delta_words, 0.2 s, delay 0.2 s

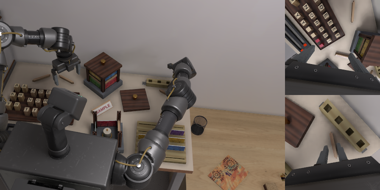R 266 1233 1113, -28 94 19, 56 0 83, 28. L -259 1066 1003, 0 100 0, 74 0 68, 110. Base. Camera 1266, 7 76 65, 100 -10 0

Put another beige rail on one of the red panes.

R left 1 down 2 away 1 tipaway 0 L near 1 B500500500
